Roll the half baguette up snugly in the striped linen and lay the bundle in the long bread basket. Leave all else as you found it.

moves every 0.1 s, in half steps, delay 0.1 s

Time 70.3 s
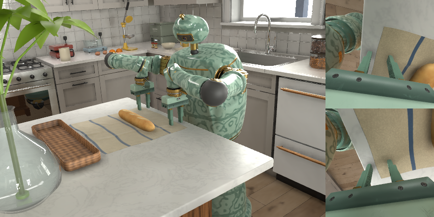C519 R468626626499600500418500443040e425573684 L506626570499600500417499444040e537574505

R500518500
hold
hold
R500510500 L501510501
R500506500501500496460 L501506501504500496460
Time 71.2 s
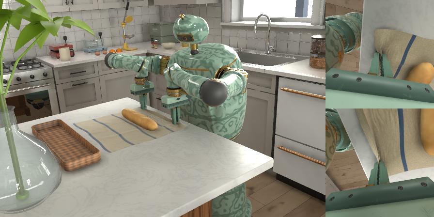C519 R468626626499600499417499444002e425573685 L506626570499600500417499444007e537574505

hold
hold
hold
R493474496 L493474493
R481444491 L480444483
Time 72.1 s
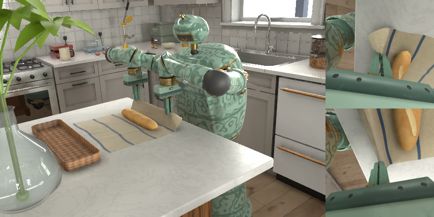C519 R459611620501600500417500444002e427566685 L497611564500600502418501443006e540565506

R431482453 L430482452497500500500e479508508
R428504454 L430504452
R431530456 L434528453
R440548462500500503500 L441546458
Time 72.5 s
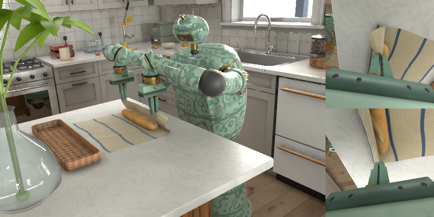C519 R444609610501600500417501444002e427562681 L482609553501600501417501444006e536566507

R455552471 L455554468
R473548482500500503520 L471550481499500501516
R488530492 L487530490
R497512497
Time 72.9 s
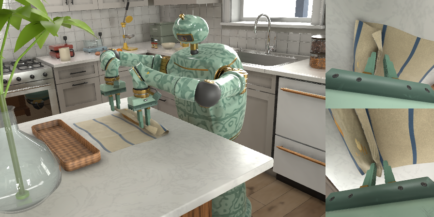C519 R436618605500600501417500444019e426567676 L474618547501600501417501444020e532575508

L501502501
R503496500499500499508 L503498503500500503508
R511470497496500499500 L503478506503500506500
R524444492489500500540 L506456508504500510540
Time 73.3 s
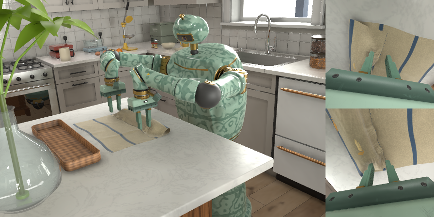C519 R436619604500600500417500444030e425568676 L473619547499600501417500444030e532576507

R551442482476498499540 L516444521510502521540
R571454471465496497517 L525446535516504532516
R584472461457494495500 L528466549521506536500
R585490454456494494500 L525486557522506538500e546550478
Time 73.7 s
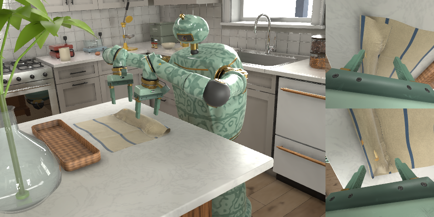C519 R448607599502598479419489443077e426567678 L477608553481598510417489445076e539574504

R571506455459496494500 L510504554521504536500e534562485
R551514461464496494500 L495512543518502531500e520560494
R526512475479498496500 L493510524510502518500
hold
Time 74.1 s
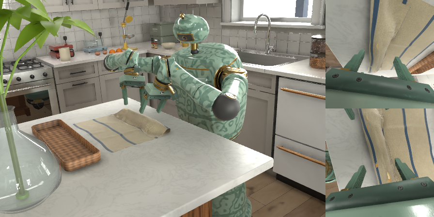C519 R461609590506588453420476445077e424575679 L478609563458588523420476445076e546586501

hold
hold
R505528486 L501500501
R509556473500500500495
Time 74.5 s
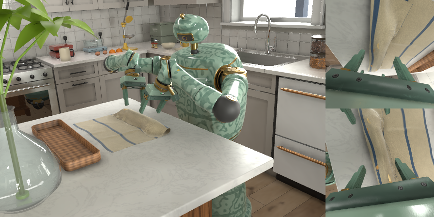C519 R461609590506588452420476445077e424577678 L478609563457587524420476445076e547587501

R509558470 L504500501
R505544477500500500495
R504524487 L503498503
R503508497499500501495
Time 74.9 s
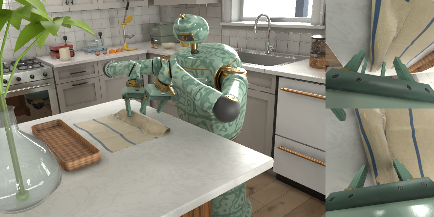C519 R463621583506588452420476445067e424583673 L479609564457587524420476445076e547587501

hold
R501498501500500500495
hold
R500498500500500500495
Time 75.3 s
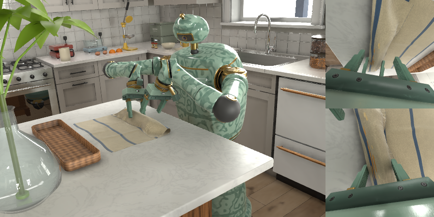C519 R463621583506588452420476445058e424584672 L479609564457587524420476445076e547587501

hold
R501498501499500499495
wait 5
L501498501
hold
hold
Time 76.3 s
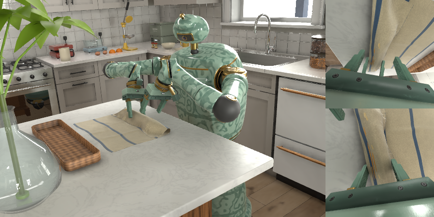C519 R463621583507587452420476445058e424584672 L479609564457587524420476445076e547587501

hold
R497494497510500487500 L497500506496500507500
R494490494519500471500 L493504510490500516495
R493492493526500461500 L488510513485500522500
R493494496530500457500 L483514515482500524494
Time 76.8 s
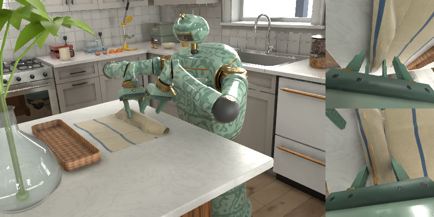C519 R462620582519590461417493444058e424584671 L477610565450585520422467446071e547588501

R491494495531500453500 L478518515482500524500
R491496495533500448500 L473522513482500527500
R491496495536500448500 L469518512482500530500
R491492495534500450500 L468512511481500529500
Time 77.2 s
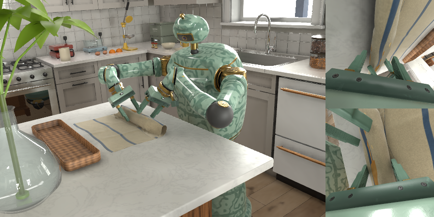C519 R460620581553583484424538448058e425586663 L472614568435575508431445453065e542593503

R493488493533500451500 L466508509481500529500
R491486495532502455500 L466506506484500526495
R493484496526502461500 L468502505486500523500
R496482496522500468500 L469498504488500519495
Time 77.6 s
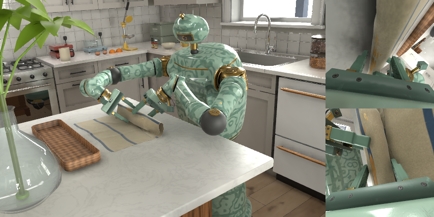C519 R458617580577564500442571460058e428587651 L465616570422563500442429461060e537601507

R497488497512500481500 L482496502492500512500
L496498502499500504495
L503500503500500500500
R501500501500500500500 L501498501500500500495
